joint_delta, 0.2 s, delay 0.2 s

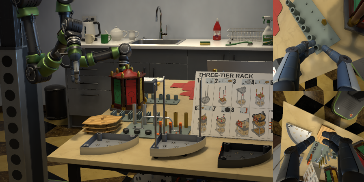R joints 22 3 136 -24 -104 -155, 404 -397 263, 0 0 -100, -49 87 0, 19, tips 0 -18 145, 12 18 147, -12 17 146. L joints 20 -8 111 26 -109 27, 465 289 72, 51 4 -86, -58 -72 -38, 16, tips 0 17 145, 12 -16 147, -12 -16 147. Torso joints 686. Base. Camera 1209 -2120 639, -29 93 -22, 96 29 -2

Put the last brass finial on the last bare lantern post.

R500500500500500500501t500500500i500500500m500500500 L483550451578511730501t500500500i500500500m500500499 B500500500
